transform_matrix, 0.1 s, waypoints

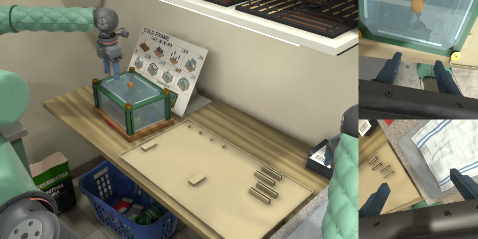R 678 -558 309, 31 14 -94, -27 -94 -23, 110. L 620 367 246, 0 0 -100, -3 -100 0, 60. Base. Camera -43 -835 920, 53 64 -55, 77 -64 0
right matrix: 0.911 -0.266 0.315 0.678 -0.323 -0.935 0.145 -0.558 0.256 -0.234 -0.938 0.309; gripper: 0.110
left matrix: 1.000 -0.030 0.004 0.620 -0.030 -1.000 0.002 0.367 0.004 -0.002 -1.000 0.246; gripper: 0.060
base: 0.000 0.000 0.000

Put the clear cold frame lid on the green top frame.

right matrix: 0.911 -0.267 0.314 0.679 -0.324 -0.935 0.144 -0.558 0.255 -0.233 -0.938 0.308
left matrix: 1.000 -0.030 -0.002 0.581 -0.030 -1.000 -0.002 0.358 -0.002 0.002 -1.000 0.248
